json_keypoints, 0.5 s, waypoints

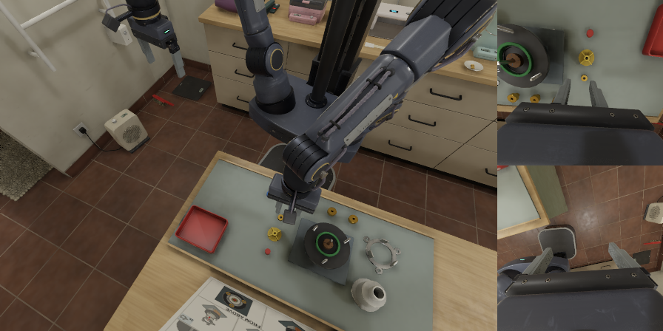R 380 -337 280, 0 0 -100, 0 -100 0, 110. L 492 143 89, 10 2 -99, 19 -98 0, 36. Base. Camera 722 190 662, -43 -32 -84, -57 82 -2
{"right": {"points": [380.7, -337.3, 400.3, 380.6, -272.2, 280.4, 380.4, -402.2, 280.2]}, "left": {"points": [479.9, 141.0, 208.1, 497.1, 115.8, 88.7, 486.3, 170.8, 88.7]}, "base": [0.0, 0.0, 0.000]}

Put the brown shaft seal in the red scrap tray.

{"right": {"points": [380.8, -336.8, 400.4, 380.8, -271.8, 280.4, 380.6, -401.8, 280.3]}, "left": {"points": [468.8, 233.5, 256.3, 507.1, 218.9, 141.4, 498.6, 262.1, 141.5]}}
